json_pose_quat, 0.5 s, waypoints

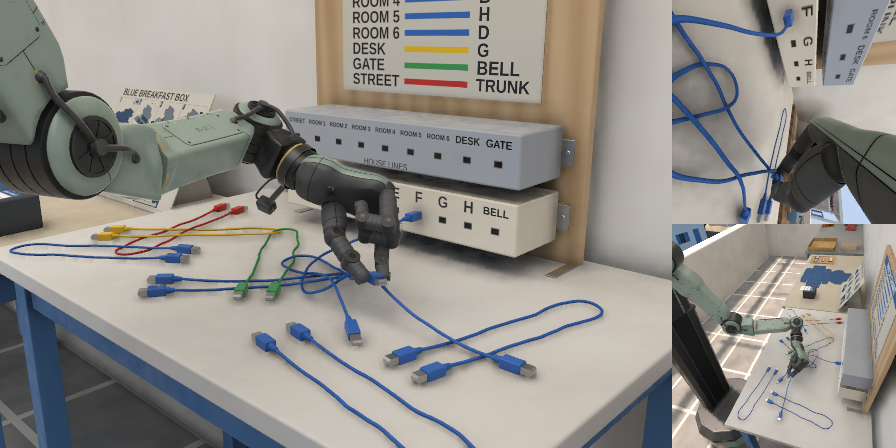R 604 65 67, -24 -72 -65, 93 -36 6, 4, tips 18 36 149, 22 65 151, 8 54 75, -14 52 67. Base. Camera 96 -609 366, 53 80 -27, 83 -56 -2
{"arm": {"position": [0.604, 0.065, 0.067], "rotation": [0.258, 0.756, 0.503, -0.331], "gripper": 0.004, "thumb": [0.018, 0.036, 0.149], "index": [0.022, 0.065, 0.151], "middle": [0.008, 0.054, 0.075], "ring": [-0.014, 0.052, 0.067]}, "base": [0.000, 0.000, 0.000]}

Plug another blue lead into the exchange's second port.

{"arm": {"position": [0.621, 0.129, 0.155], "rotation": [0.247, 0.650, 0.661, -0.284], "gripper": 0.000, "thumb": [0.021, 0.057, 0.143], "index": [0.025, 0.044, 0.143], "middle": [0.008, 0.054, 0.076], "ring": [-0.014, 0.052, 0.068]}}
